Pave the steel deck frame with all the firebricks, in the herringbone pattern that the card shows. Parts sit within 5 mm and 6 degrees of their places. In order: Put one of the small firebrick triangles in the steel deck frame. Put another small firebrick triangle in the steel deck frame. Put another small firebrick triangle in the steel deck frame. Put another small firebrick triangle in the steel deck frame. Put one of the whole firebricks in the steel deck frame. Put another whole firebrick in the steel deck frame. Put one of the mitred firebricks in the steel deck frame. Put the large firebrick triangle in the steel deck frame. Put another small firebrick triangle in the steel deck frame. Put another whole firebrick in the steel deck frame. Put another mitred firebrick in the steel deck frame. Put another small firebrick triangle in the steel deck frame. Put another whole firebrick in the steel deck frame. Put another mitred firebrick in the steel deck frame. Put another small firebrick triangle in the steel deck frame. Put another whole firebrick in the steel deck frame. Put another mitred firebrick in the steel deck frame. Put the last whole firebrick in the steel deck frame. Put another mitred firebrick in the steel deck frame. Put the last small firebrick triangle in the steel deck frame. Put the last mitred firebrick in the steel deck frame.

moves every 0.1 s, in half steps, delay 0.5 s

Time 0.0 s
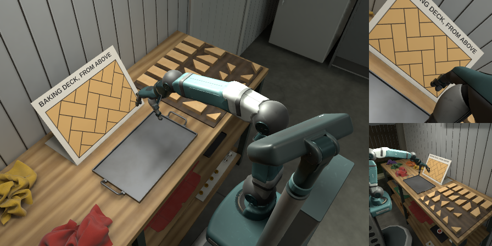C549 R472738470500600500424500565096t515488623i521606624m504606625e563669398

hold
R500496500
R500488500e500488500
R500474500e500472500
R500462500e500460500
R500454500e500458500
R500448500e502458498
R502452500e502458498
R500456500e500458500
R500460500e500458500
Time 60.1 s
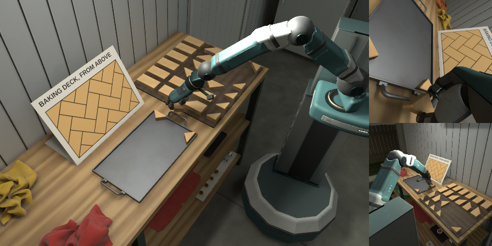C549 R500761495492595531407504463023t515526624i521567625m504560625e604660491

R500500498
R498500502
Rt500513497i499491498
hold
hold
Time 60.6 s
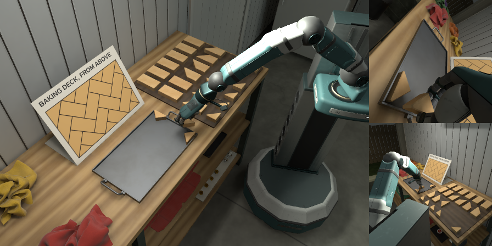C549 R509760475486595528416504445023t515526624i521567625m504560625e612660491

hold
hold
hold
R500502500
R496512500498502500500
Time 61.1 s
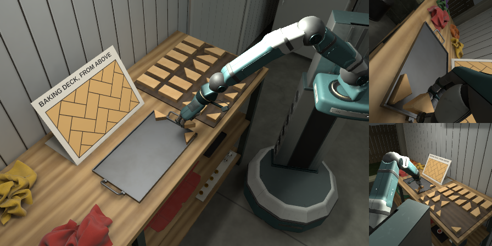C549 R509760474485595528417504445023t515526624i521567625m504560625e612660491

R490524499498504500500
R492530499
R498532500
R500530500
R500528500
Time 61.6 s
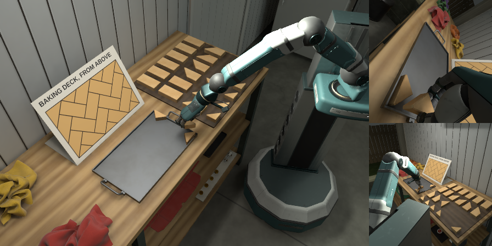C549 R509761474485595528417504445023t514526624i520566625m504560625e612660491

R500522500
R502514500
R502506498
R500502498
hold
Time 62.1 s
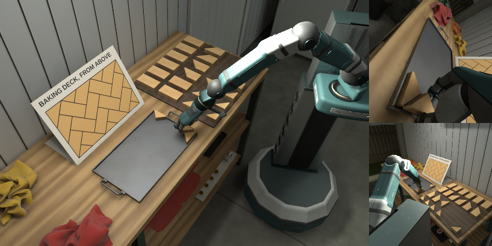C549 R508769474486595528416503446023t514526624i520566625m504560625e609665490

hold
Rt501509498i500493498
R500500500t500503500i500498500m500499500
Rt500499500i500501500m500501500
Rt500497500i500503500m500503500
Rt500495500i500505500m500505500
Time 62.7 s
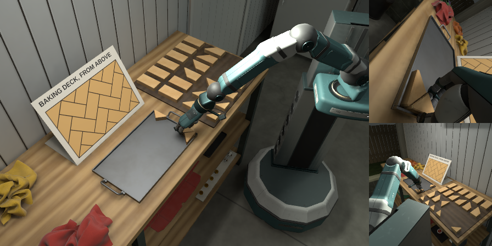C549 R508772474486595528416503446023t514526624i520566625m504561625e607667490

Rt501494500i500506500m500512500
Rt501496500i500503500m500510500
Rt501500500m500506500
R500498500
R500486500i501500500
R500472502
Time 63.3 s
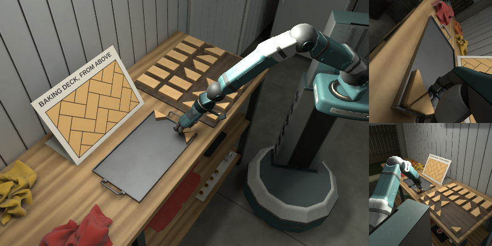C549 R508772474486595528416503446031t514521624i520571626m504565625e607667490

R495460510500502500500
R488456519500504500500
R480464528500506500500
R477476532500506500500
R484488523500504500500
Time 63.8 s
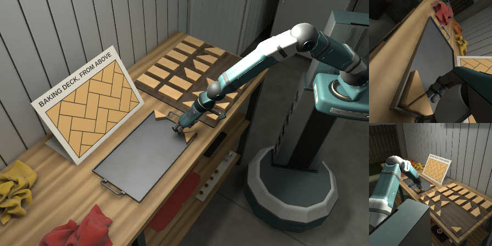C549 R508770474486595528416503446038t515520624i521573626m504573625e608666490

R495496510
hold
hold
R502502498494508500500t500494500i500506500m500506500
R508506495488516499500m500507500
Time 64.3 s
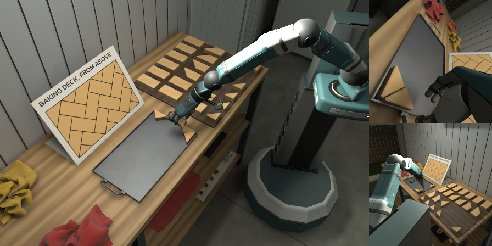C549 R504761480487595528414503449037t515520624i521573626m504573625e609664493

R515510489480526496500
R519512486472532496500
R521514486472534496500
R521518488474532496500
R515524491482522499500
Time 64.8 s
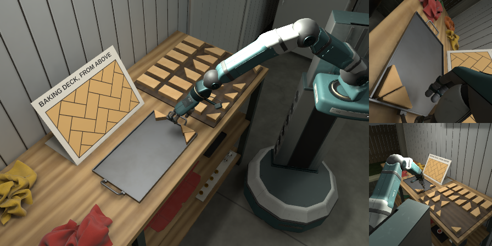C549 R504761480488596525412502453043t515518624i521576626m504576625e609664493

R506530495490512499500
R506534499
R508528501498502500500
R512516501
R512504499
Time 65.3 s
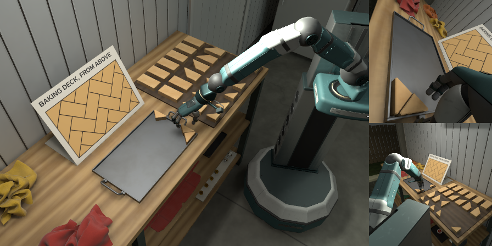C549 R509766476496600505402497479050t515515624i521579626m504580625e610662493

hold
R502498500
R498486500
R496470502m501499500
R497462514500502500500
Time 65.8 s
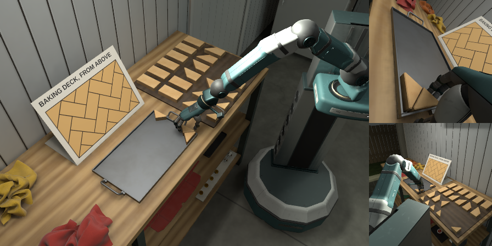C549 R512772476496600502402496483050t515515624i521579626m504580625e609664492

R496462528500504500500
R493468536500506500500
R493478536500506500500m499500500
R494490524
hold
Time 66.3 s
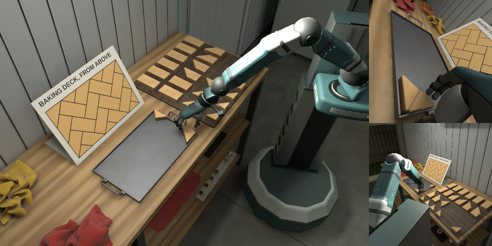C549 R512768476496600502402496483050t515514624i521579626m504580625e610662493

R500500502
hold
hold
hold
R509498507495510494500t500505500i500495500m500495500
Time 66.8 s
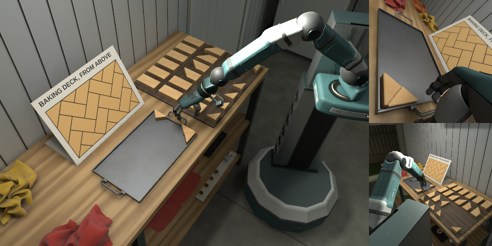C549 R510762483496600502401496487050t515514624i521579626m504579625e612659496

R523496516487522487500
R536494525480536478500t500501500i500499500m500499500
R546492532474548474500t500505499i500497499m500499499
R553492539472558470500t500502500i500499500m500499500
R561492541473566466500t500504500i500496500m500497500
R566492546473572464500t501507499i499494499m500496499
R566492546477574464500t500499500i499500500m500499500
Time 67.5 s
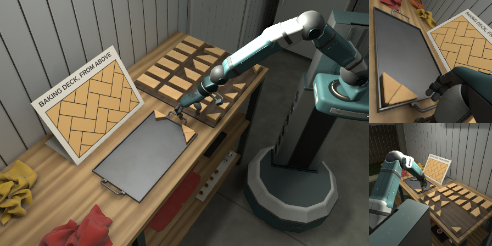C549 R513762484501600498400500495043t515517624i521576626m504576625e613658497

R568494546481576464500i500502500m500501500
R571496544483576464500
R571496544487576463500
R571496544491576463500i500501500
R573498542495578463500
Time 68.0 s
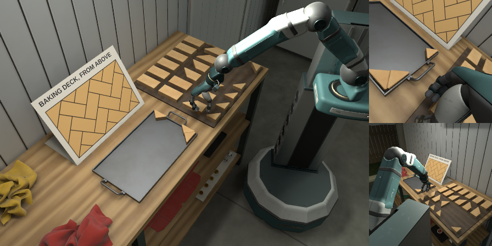C549 R528759493518593467416532544035t515522624i521571625m504573625e618652501

R573498540499578464500
R573498536503578464500
R571498536507578462500
R571500534511576461500
R570500532513574461500
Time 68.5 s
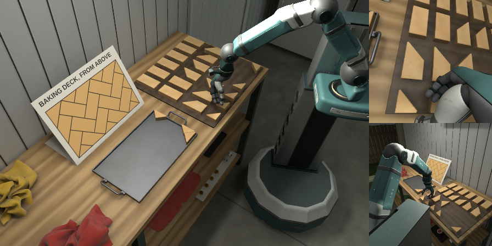C549 R547758503512581442477559577039t515520624i521573625m504574625e624648506

R570500530517572459500
R568500530521570460500
R560500527523562462500
R552502522521554466500
R539502515518540473500
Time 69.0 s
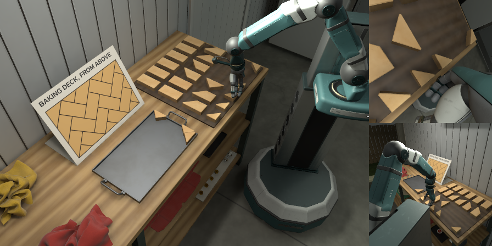C549 R566757514494582443552551568039t515520624i521574625m504574625e627645510

R527502510514528479500
R516502505507514489500
R504502500502504496500
R500500498
hold
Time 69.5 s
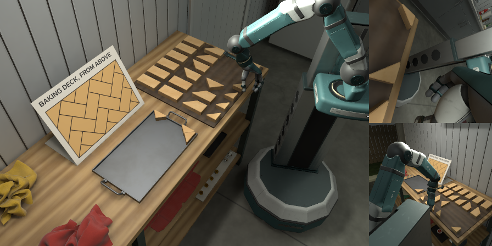C549 R583757523495593463595516528039t515520624i521574625m504574625e626646514

R500500500 B500500499
B496500490
B489500474
R500500504 B481501457
R501500506500502500500 B476501445
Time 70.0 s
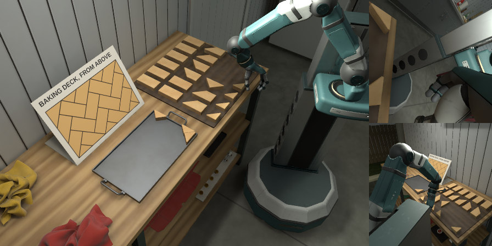C549 R587758524499595469599506516039t515520624i521574625m504574625e625647515

B473501439
B473501438
B475501442
B480501453
B487501468
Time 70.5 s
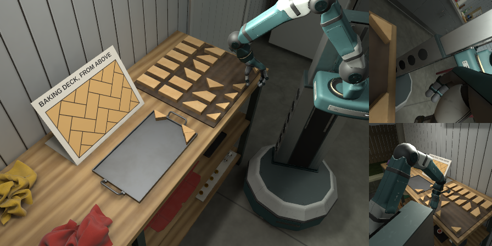C549 R589758535497595470599506509039t515520624i521574625m504574625e626648524

B495500486
R496500496
hold
hold
hold
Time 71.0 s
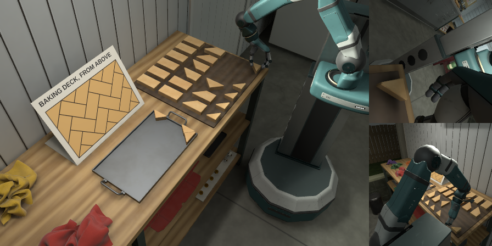C549 R599758568491595471599506486039t515520624i521574625m504574625e633647548

hold
hold
R503508512500504500500
R506518523500506500500
R507526531498508500500
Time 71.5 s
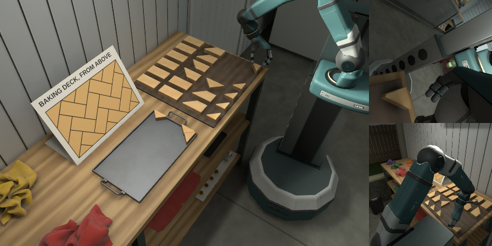C549 R600758571490595471599505484039t515520624i521574625m504574625e634648550

R506532529500508500500
R505536516
R502534504
R500532500
R498528498500500500500
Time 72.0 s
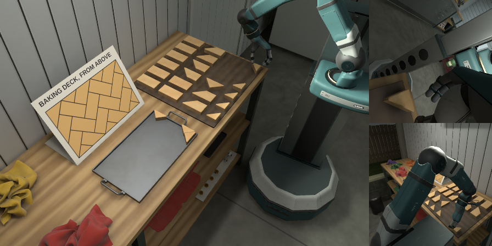C549 R601760573489595472598505482039t515520624i521574625m504574625e633649552

R500516500
hold
R500500498
hold
Rt500505500i500495500m500496500
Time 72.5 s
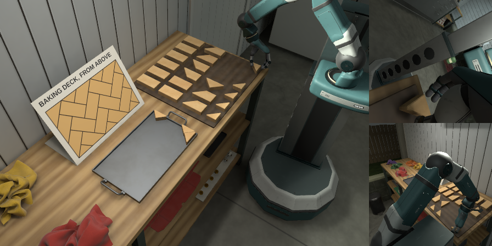C549 R602769577488595472597505478039t515520624i521574625m504574625e630654557

hold
Ri500495500m500496500
Rt500503500i500495500m500496500
Rt500499500i501500500m500496500
Ri500501500m500496500
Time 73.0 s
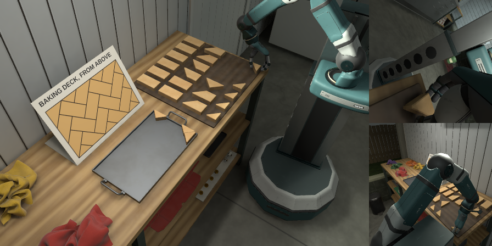C549 R601771577488595472597505478039t515520624i521574625m504574625e629655558

Ri500501500m500496500
Rm500496500
Rm500496500
Rm500495500
Rm500495500
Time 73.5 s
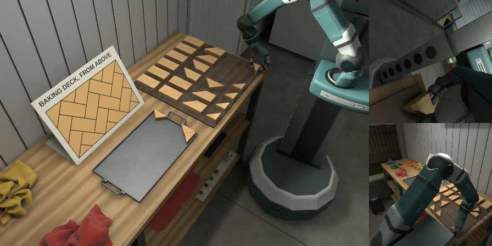C549 R601771577489595472597505478029t515524624i521569626m504568625e629655558

Ri500499500m501500500
Rt500505499i500496499m500500499
Rt500507499i500495499
hold
R500492500t501506499m500498499
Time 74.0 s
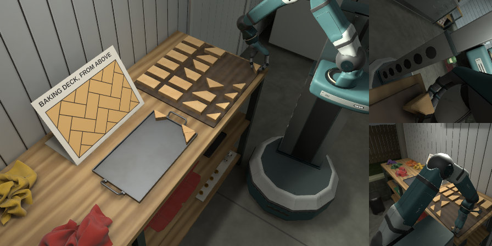C549 R601771577488595472597505478028t515523624i521570626m504562625e629655558

R500484500t501507499i499495499
R502470500m501497499
R500458500t500508499i500494499
R500454500m500496499
R500460500t500509498
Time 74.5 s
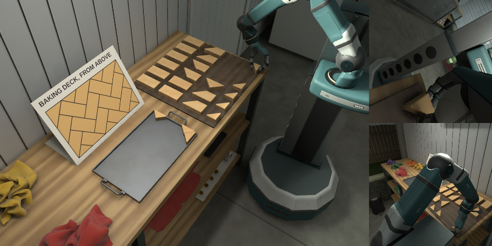C549 R601771577488595472597505478025t515525624i521568625m504561625e629655558

R500476500t501510497i500493498m500495499
Rt501512497i499492498
R500498500
Rt501512497m500495498
R500500500500498500500i500492498
